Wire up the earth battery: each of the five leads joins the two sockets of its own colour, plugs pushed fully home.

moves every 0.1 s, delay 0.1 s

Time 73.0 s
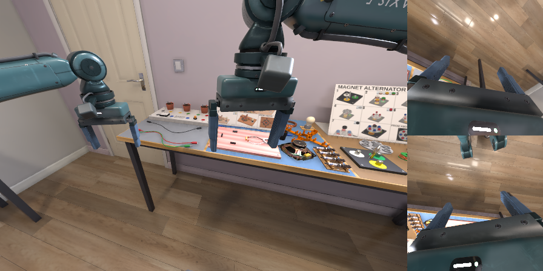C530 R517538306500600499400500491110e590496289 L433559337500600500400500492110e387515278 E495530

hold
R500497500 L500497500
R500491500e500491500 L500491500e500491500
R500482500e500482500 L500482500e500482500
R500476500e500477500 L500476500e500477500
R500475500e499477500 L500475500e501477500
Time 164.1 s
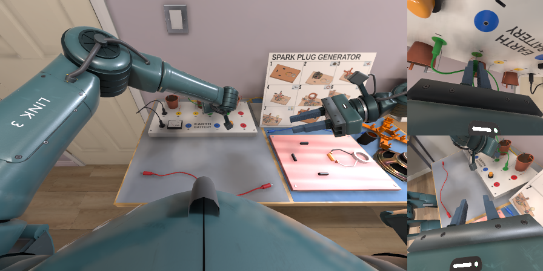C548 R565571325420556522526500597036e632537242 L506596376481569570403500475010e454522312 E500549

L500505500e502502500
L500505500500500500500e501502500
L500505500e500505501
Le500504501
hold
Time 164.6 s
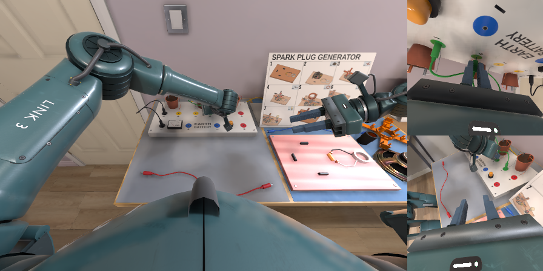C548 R565571325420556522526500597036e632537242 L506597376481568571403500475010e454524313 E500549

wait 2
L500504500
L500505500
L500507500
L499508500
L499510499498500500500
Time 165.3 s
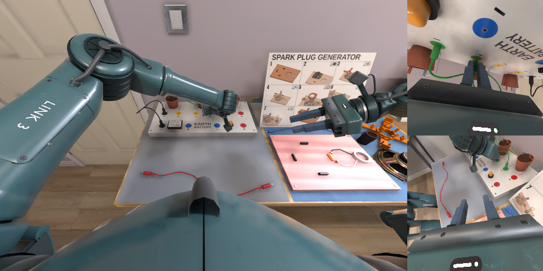C548 R565571325420556522526500597036e632537242 L506598376481568571403500474010e454524313 E500549

L499511499497500500500
L500513499
L500515498496500499500
L499517498495500499500
L499517498
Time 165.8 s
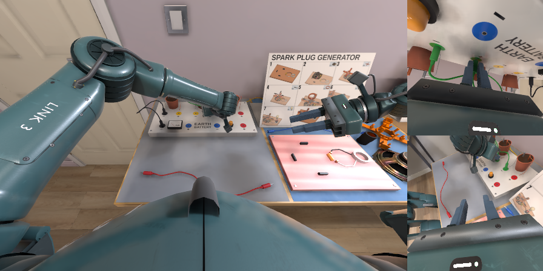C548 R565571325420556522526500597036e632537242 L506599376481568571403500474010e455525313 E500549

L499517497495500500500
L499518497494500500500
L499520496
L499521496494500499500
L499522496
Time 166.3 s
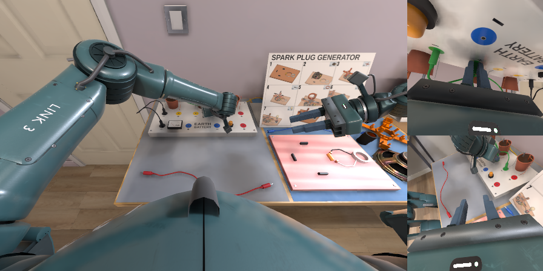C548 R565571325420556522526500597036e632537242 L506600376481569570403500475009e455526313 E500549

L500502502500500500500
hold
hold
hold
hold
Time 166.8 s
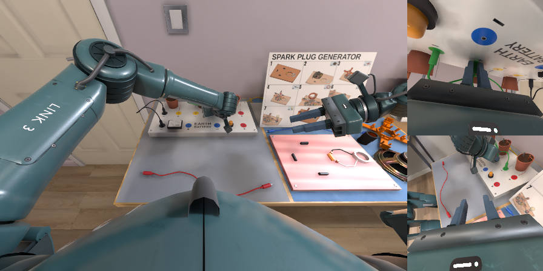C548 R565571325420556522526500597036e632537242 L506600376481569569403499474010e455526313 E500549

hold
hold
L500500502
L500498502
hold
hold
L500500500500500500500
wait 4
L500500500500500500526
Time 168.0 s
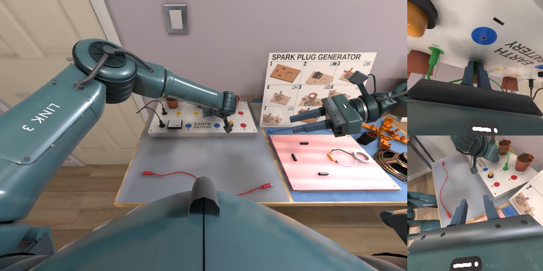C548 R565571325420556522526500597036e632537242 L506600376481570569403499474010e455526313 E500549

hold
hold
hold
hold
hold
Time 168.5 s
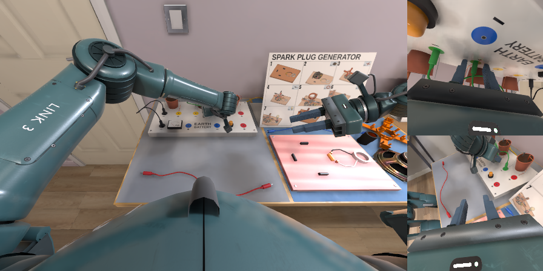C548 R565571325420556522526500597036e632537242 L506600376481570569403499474036e455526313 E500549

L500499499
L501496498
L502490496
L502483492
L501476490500499498500
L498472491499496495500
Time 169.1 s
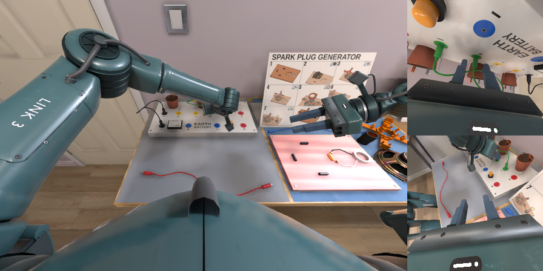C548 R565571325420556522526500597036e632537242 L507595373481570569403499474036e454522312 E500549

L493471495497492492500
L488473501495488488500
L482476508494485484500
L477481512494483481500
L474483515493482479500
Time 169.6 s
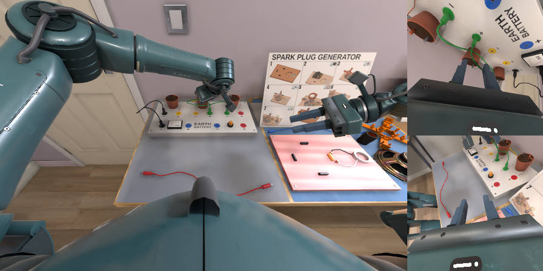C548 R565571325420555522526500597036e632537242 L501580373484579560412517455036e444515312 E500549

L474485516493481479500
L474487516493481480500
L473488517493481480500
L472488517493482480500
L471489517493482480500
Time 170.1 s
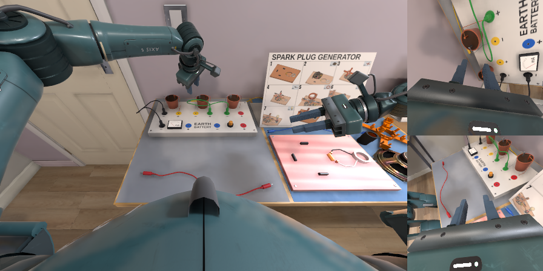C548 R565571325420556522526500597036e632537242 L486573382499589545445537425036e429516311 E500549

L471491517493481480500
L471492518493481479500
L471492519493481479500
L470494518493482480500
L470496518493482480500
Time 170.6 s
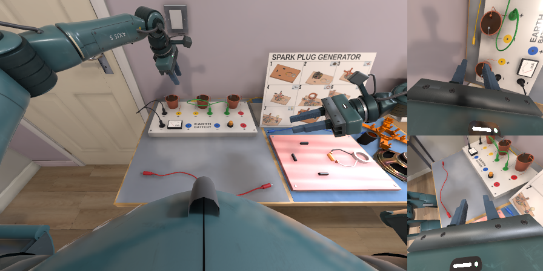C548 R565571325420556522526500597036e632537242 L471568392520592535491537408036e418521310 E500549

L469498518493481480500
L469500518493481480500
L470502518493481480500
L471506518493482480500
L475509516494483481500
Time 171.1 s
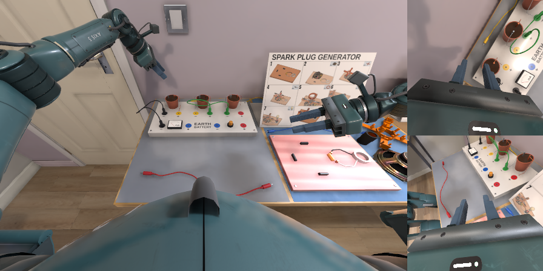C548 R565571325420556522526500597036e632537242 L454568402542585533536518408036e415528310 E500549

L479511513495485484500
L484511509496489488500
L491509506497493493500
L496506503499496497500
L498503501500499499500
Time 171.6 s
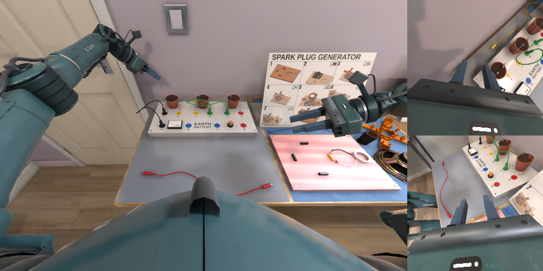C548 R565571325420556522526500597036e632537241 L446573407553577536557500418036e419534312 E500549

hold
hold
hold
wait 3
L498500500500499500500 B500500499
L495500499 B500500497
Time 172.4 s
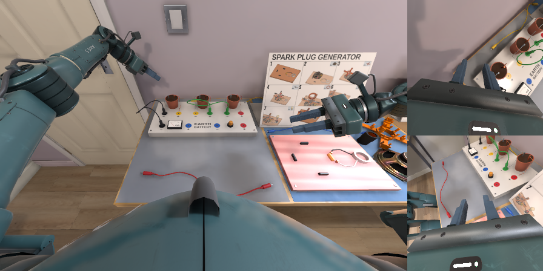C548 R565571325420556522526500597036e632537242 L445574407553576537557500418036e419534312 E500549

L492500497500499500500 B501499495
L491500496500499500500 B501499493
L489501495500498500500 B501499492
L487500494500498500500 B501499490
L484500493500498500500 B502499489
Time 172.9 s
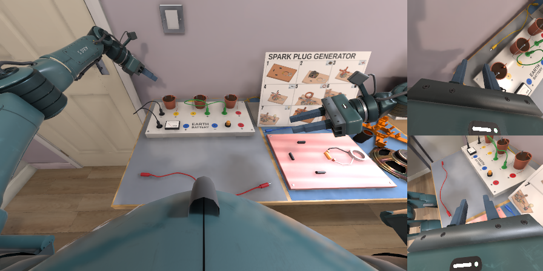C548 R565571325420556522526500597036e632537242 L441574405552576538559500419036e412535309 E500549

L484500493500498500500 B502499487
L481500492500497500500 B502499486
L479500490500497500500 B502499484
L477500489500497500500 B502498483
L476500489499496500500 B503498482
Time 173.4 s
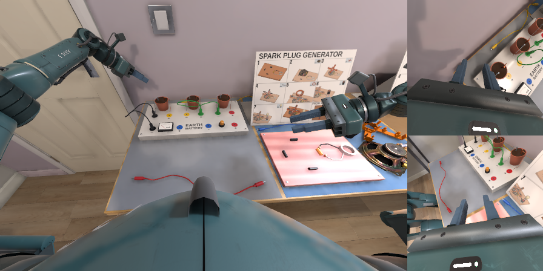C548 R565571325420556522526500597036e632537242 L431574401550576541563501422036e400536304 E500549

L475500487500496500500 B503498481
L474500487500496499500 B503498479
L472500485500496499500 B503498478
L473500484500496500500 B503498478
L471501483500496500500 B503498478
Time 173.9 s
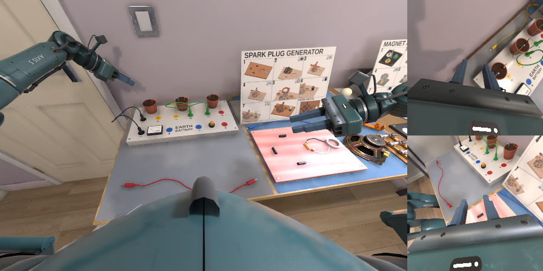C548 R565571325420556522526500597036e632537242 L417574395547576544568500427036e388536295 E500549

L471500482500495500500 B503498477
L471500482499495500500e481497479 B503498476
L471500481499496500500e483497478 B503498476
L471500480500496500500e483499477 B503497476
L471500479500495500500e484500475 B503497475
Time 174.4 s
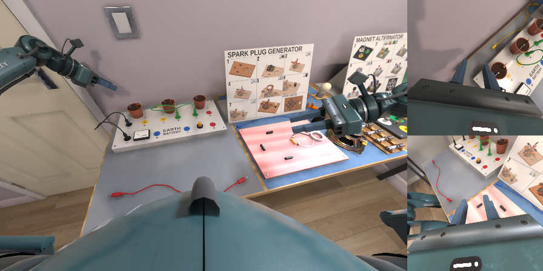C548 R565571325420555522526500597036e632537242 L402574385543577548574500433036e378536283 E500549

L472500479500495500500e485499476 B504498475
L472500479500495500500 B504498476
L472501479500495500500 B503498476
L474500478500496500500 B503498476
L475500478500496500500 B503498477
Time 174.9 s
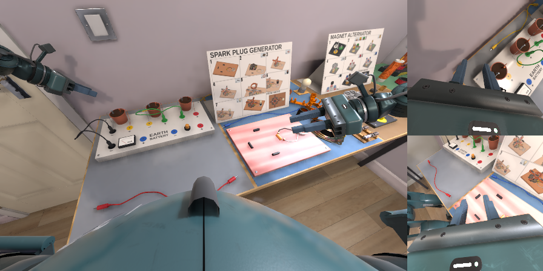C548 R565572325420556522526500597036e632537241 L386574374538576552580500441036e370536269 E500549

L475501478500496500500 B503498478
L478501479500496500500 B503498479
L478500479500496500500 B503498479
L479500480499496500500 B503498480
L481500481500496500500 B503498481
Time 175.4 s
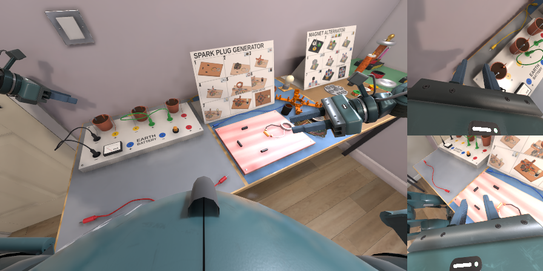C548 R565571325420556522526500597036e632537242 L373574362534576555585501447036e365536257 E500549

L483500482500496500500 B502498482
L484500483500497500500 B502498483
L485500484500497500500 B502498485
L487500485500497500500 B502499486
L488500487 B502499488
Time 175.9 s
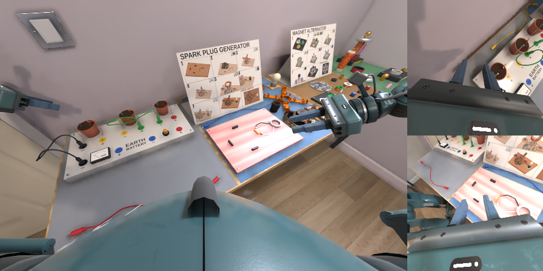C548 R565571325420556522526500597036e632537242 L363574353530576557588501453036e363536247 E500549

L490500489500498499500 B501499489
L492501491 B501499491
L493500491500498500500 B501499493
L494500493 B501500494
L496500496 B501500496
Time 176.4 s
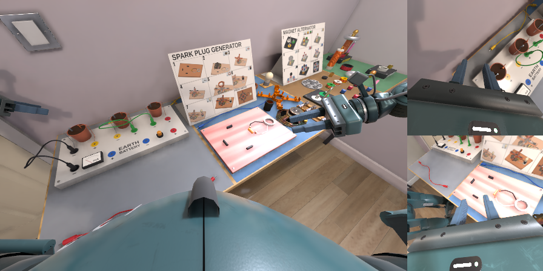C548 R565571325420556522526500597036e632537242 L358574347528576558590500456036e363535242 E500549

B500500498
L499500499
hold
hold
hold
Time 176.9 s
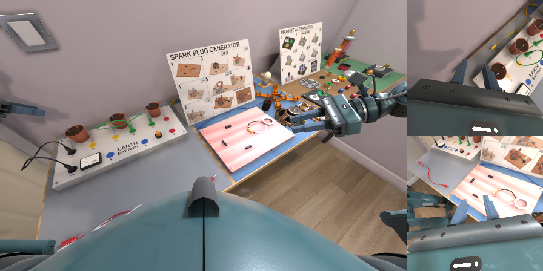C548 R565571325420556522526500597036e632537242 L357574345528576558590500457036e363535241 E500549

L504500501498502502477
L510500503497504505500
L518499507494507509500
L526499510491510512500
L534499514488513516500
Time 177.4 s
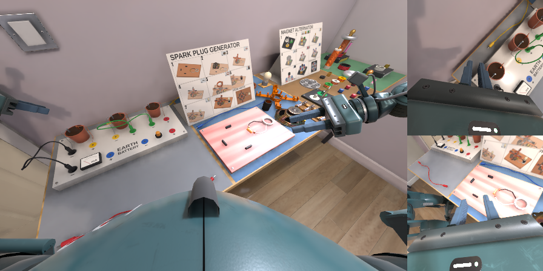C548 R565571325420556522526500597036e632537242 L363574347525582551586506449013e363535244 E500549

L539500517487515518500
L542500520487516519500
L542502522486515519500
L540503524486515519500e524492554
L540505525486516519500e531489557
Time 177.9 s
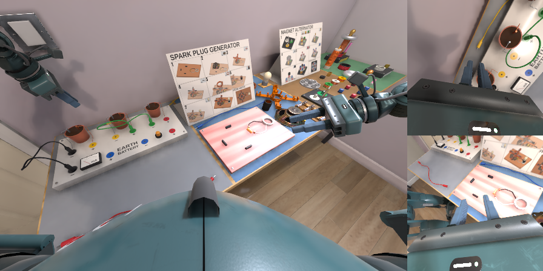C548 R565571325420556522526500597036e632537242 L384574357504597525564516425013e369534267 E500549

L539507525487516519500
L537509524487515519500
L534513523486515519500
L530517521487515519500
L525522518489513516500
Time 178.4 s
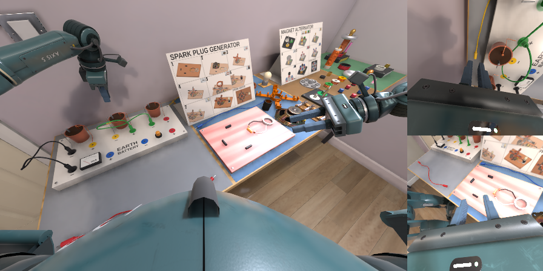C548 R565571325420556522526500597036e632537242 L404579370473596503534512407013e389530295 E500549

L520525514492510512500
L514528510495506507500
L508528507498503503500
L504525504
L502521501
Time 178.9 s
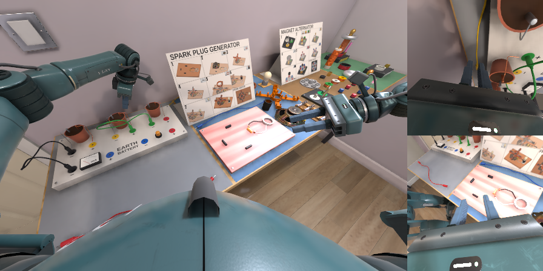C548 R565571325420556522526500597036e632537242 L412593376458591497520506402013e407535307 E500549

L501518500
L500515500
L500511500
L500506500
hold
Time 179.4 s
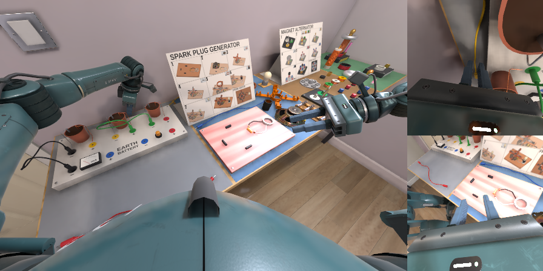C548 R565571325420556522526500597036e632537242 L412601376458591497520506402013e408539308 E500549

hold
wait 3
L499501501
L499503502
L499504502
L499505503500500501500
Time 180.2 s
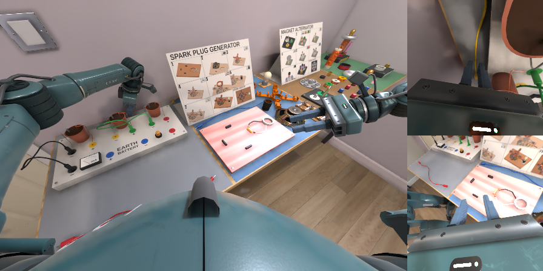C548 R565571325420556522526500597036e632537242 L412602376458591497520506402013e409540308 E500549

L499505503
L499505503
L499504502
L500505501
L500505500
